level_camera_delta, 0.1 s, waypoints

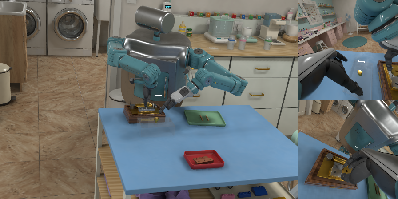R 59 781 1800, -1 100 0, 12 0 99, 19, tips 15 28 124, 24 61 125, 7 63 125. L 156 742 1670, -41 86 30, 60 0 80, 68, tips 15 9 124, 15 -103 125, 6 -44 74. Base. Camera 1680, 4 39 92, 100 -9 0

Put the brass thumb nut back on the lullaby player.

R500510500499501499484t500511497i499496499m500493497 L500500500499501499500t500499500i500500500m500500500 B500500500
